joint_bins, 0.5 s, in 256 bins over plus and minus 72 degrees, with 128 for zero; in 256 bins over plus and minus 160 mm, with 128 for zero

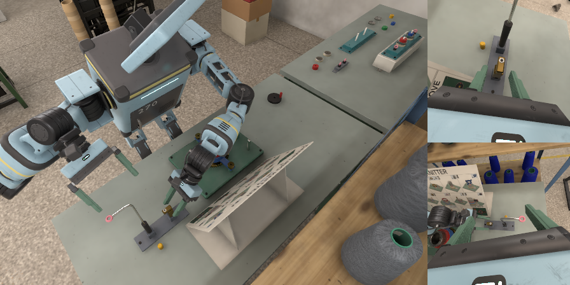R joints 112 68 -40 119 -97 94 34, 499 -336 1177, 68 16 -71, 23 -97 0, 110. L joints 109 -3 -84 71 -85 50 -22, 511 -226 927, 0 -71 -71, -100 1 0, 47. Torso joints 385. Base. Camera 912 -336 1750, -49 38 -78, 66 75 -4

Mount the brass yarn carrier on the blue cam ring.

128 128 128 128 128 128 128 255 126 124 127 123 127 126 126 109 128 128 128 128
